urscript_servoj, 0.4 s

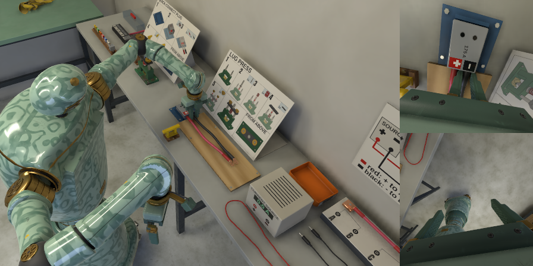R joints 137 48 -100 101 -109 128 -172, 457 -247 278, 0 0 -100, 0 -100 0, 110. L joints 118 77 -121 106 117 -90 5, 442 436 16, 1 0 -100, 75 66 1, 19. Torso joints 271. Base. Camera 606 -683 1112, -8 68 -73, 99 15 3
servoj([2.3895, 0.8463, -1.7466, 1.7682, -1.8990, 2.2414, -3.0075]) # right
rq_move(0) # right
servoj([2.0660, 1.3426, -2.1136, 1.8461, 2.0341, -1.5724, 0.0954]) # left
rq_move(212) # left
set_torso([0.271])
set_base([0.000, 0.000, 0.0000])

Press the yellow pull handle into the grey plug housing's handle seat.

servoj([2.0739, 1.3453, -2.1086, 1.8493, 2.0435, -1.5839, 0.0999]) # left
set_base([0.000, 0.000, -0.0002])
